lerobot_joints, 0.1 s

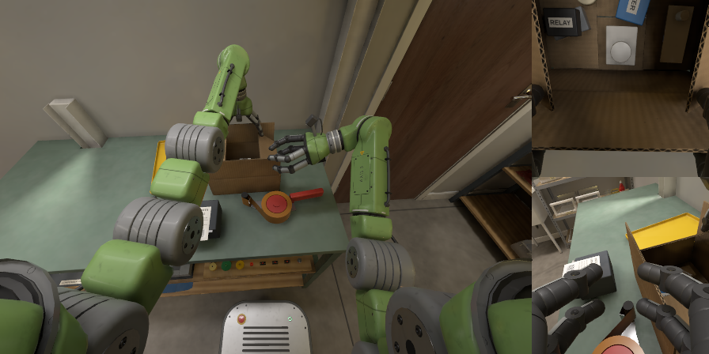R joints 9 -17 97 34 122 -133 80, 499 -28 1103, 2 93 -37, 98 -8 -17, 29, tips 19 -23 147, 18 23 147, -18 22 147, -18 -23 146. L joints -10 70 17 19 47 -130 -29, 713 92 1023, 3 0 -100, -8 100 0, 126, tips 19 74 147, 18 -74 146, -18 -74 147, -18 74 146. Torso joints 673. Base. Head 0 52. Camera 108 0 1513, 61 0 -79, 0 -100 0
{"right_j1.pos": 8.8, "right_j2.pos": -16.6, "right_j3.pos": 97.1, "right_j4.pos": 33.5, "right_j5.pos": 122.0, "right_j6.pos": -133.4, "right_j7.pos": 79.9, "right_grip.pos": 23, "right_thumb_x.pos": 18.6, "right_thumb_y.pos": -22.5, "right_thumb_z.pos": 146.6, "right_index_x.pos": 18.4, "right_index_y.pos": 22.9, "right_index_z.pos": 146.6, "right_middle_x.pos": -18.4, "right_middle_y.pos": 22.4, "right_middle_z.pos": 146.7, "right_ring_x.pos": -18.4, "right_ring_y.pos": -22.9, "right_ring_z.pos": 146.3, "left_j1.pos": -9.6, "left_j2.pos": 70.1, "left_j3.pos": 16.7, "left_j4.pos": 18.7, "left_j5.pos": 46.8, "left_j6.pos": -130.2, "left_j7.pos": -28.8, "left_grip.pos": 100, "left_thumb_x.pos": 18.7, "left_thumb_y.pos": 74.1, "left_thumb_z.pos": 146.8, "left_index_x.pos": 18.4, "left_index_y.pos": -74.3, "left_index_z.pos": 146.0, "left_middle_x.pos": -18.4, "left_middle_y.pos": -73.9, "left_middle_z.pos": 146.6, "left_ring_x.pos": -18.4, "left_ring_y.pos": 73.9, "left_ring_z.pos": 146.5, "t1.pos": 673.1, "forward.pos": 0.0, "left.pos": 0.0, "turn_left.pos": 0.0, "pan.pos": -0.1, "tilt.pos": 52.1}

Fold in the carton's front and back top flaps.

{"right_j1.pos": 8.8, "right_j2.pos": -18.1, "right_j3.pos": 95.5, "right_j4.pos": 34.5, "right_j5.pos": 121.3, "right_j6.pos": -133.0, "right_j7.pos": 77.5, "right_grip.pos": 24, "right_thumb_x.pos": 18.6, "right_thumb_y.pos": -22.8, "right_thumb_z.pos": 146.7, "right_index_x.pos": 18.4, "right_index_y.pos": 23.4, "right_index_z.pos": 146.6, "right_middle_x.pos": -18.4, "right_middle_y.pos": 22.7, "right_middle_z.pos": 146.8, "right_ring_x.pos": -18.4, "right_ring_y.pos": -23.2, "right_ring_z.pos": 146.4, "left_j1.pos": -9.5, "left_j2.pos": 68.7, "left_j3.pos": 13.4, "left_j4.pos": 20.8, "left_j5.pos": 43.9, "left_j6.pos": -125.6, "left_j7.pos": -31.7, "left_grip.pos": 100, "left_thumb_x.pos": 18.8, "left_thumb_y.pos": 73.8, "left_thumb_z.pos": 147.0, "left_index_x.pos": 18.4, "left_index_y.pos": -74.1, "left_index_z.pos": 146.2, "left_middle_x.pos": -18.4, "left_middle_y.pos": -74.8, "left_middle_z.pos": 146.2, "left_ring_x.pos": -18.4, "left_ring_y.pos": 73.9, "left_ring_z.pos": 146.4, "t1.pos": 673.1, "forward.pos": 0.2, "left.pos": 0.0, "turn_left.pos": 0.0, "pan.pos": -0.2, "tilt.pos": 52.0}
